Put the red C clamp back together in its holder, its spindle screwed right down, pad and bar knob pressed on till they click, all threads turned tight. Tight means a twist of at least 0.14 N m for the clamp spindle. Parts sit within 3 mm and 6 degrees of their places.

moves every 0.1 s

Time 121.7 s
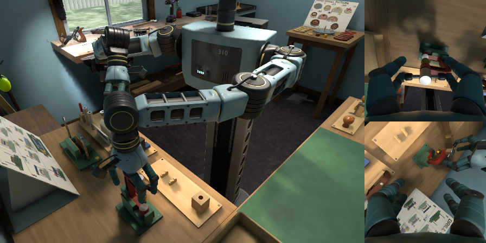C535 R453597403503582443503443418078t518453631i519547631m481548631r481453631e422583497 L470619350500600500423500563073t519545631i519456632m481450630r481550630e542570378

L500499504500524500500m500525500r500474500
L501499503499519500500m500526499r500473499
L501499502499514500500m500527499r500472499
Lm500528499r500471499
Lm500529499r500470499
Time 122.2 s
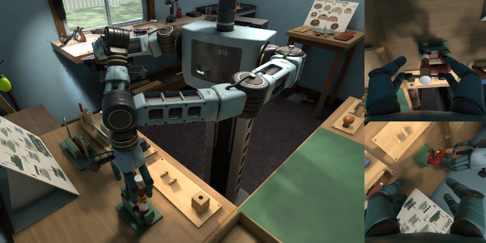C535 R453597403503582443503443418078t518453631i519547631m481548631r481453631e422583497 L470619351500600500440500580073t519545631i519456632m481450630r481550631e542570378

Lm500530498r500469498
Lm500531498r500468498
Lr500467498
Lm500532498
Lm500533498r500465497
Lm500534497
L503500501500500500500m500535497r500464496
L503500501500495500500r500463496
L504500500500489500500m500536496r500462495
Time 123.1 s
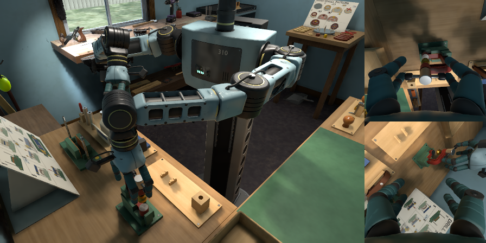C535 R453597403503582443503443418078t518453631i519547631m481548631r481453631e422583497 L470619351500600500439500579073t519545631i519456632m481450631r481550631e542570378

L504499500500489500500m500537496r500461495
Lm500538496r500460495
Lm500539496
Lm500540495r500459494
Lr500458494
Lm500541494r500457493
Lt500507500i500492500m500536498r500463497
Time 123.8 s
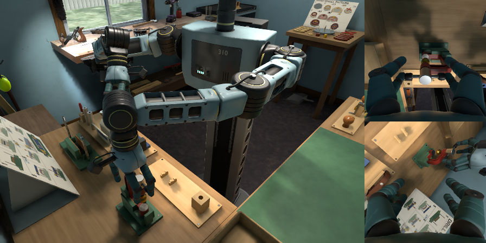C535 R453597403503582443503443418078t518453631i519547631m481548631r481453631e422583497 L470619351500600500433500574073t519545631i519456632m481450631r481550631e542570378

Lt500519500i500480500m500524505r500474505
Lt500520500i500480499m500520507r500478507
Lm500517507r500482507
Lm500514505r500485505
L502503500i500497500m500512504r500488504
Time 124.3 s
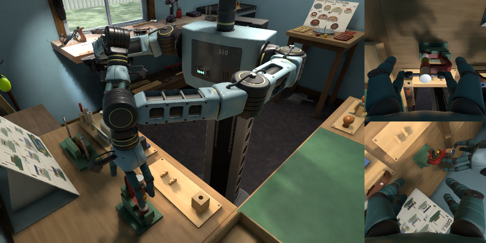C535 R453597403503582443503443418078t518453631i519547631m481548631r481453631e422583497 L470619351500600500433500574112t519566631i519435631m481448636r481550637e542570378

Lm500509502r500491502
Lm500506501r500494501
Lm500504500r500497500
Lm500501500r500499500
Lm500498499r500502499
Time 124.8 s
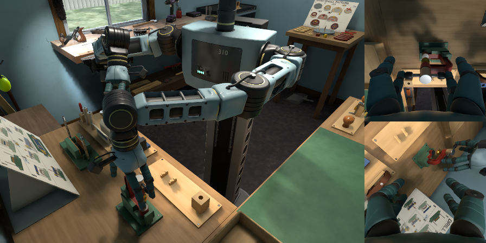C535 R453597403503582443503443418078t518453631i519547631m481548631r481453631e422583497 L470619351500600500433500574112t519567631i519434631m481447636r481552637e542570378

Lm500496498r500504498
Lm500494497r500506497
Lm500491496r500509496
Lm500491497r500510497
Lm500493497r500508497
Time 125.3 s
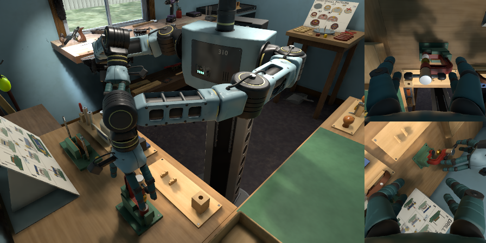C535 R453597403503582443503443418078t518453631i519547631m481548631r481453631e422583497 L470619351500600500433500574112t519567631i519434631m481438633r481561633e542570378

hold
L502498501
L502491501
L503483501m500499500
L507471501
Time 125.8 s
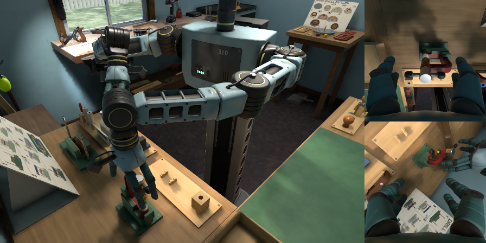C535 R453597403503582443503443418078t518453631i519547631m481548631r481453631e422583497 L470618351500600500433500574112t519567631i519434631m481434631r481566631e542569378

L513464502
L525463503
L536466504
R502499500 L549470504
L557472505
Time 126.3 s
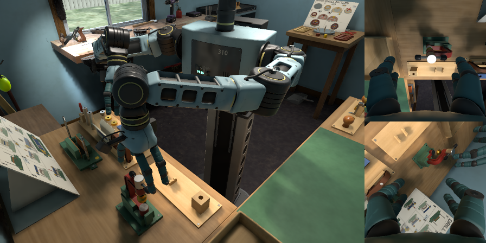C535 R453597403503582443503443418078t518453631i519547631m481548631r481453631e422583497 L479605351499600499433500574112t519567631i519434631m481434631r481566631e552565372

L558475505e555492477
L553479506e551490484
L542484505e538489490
L530488504e527490495
L518493503
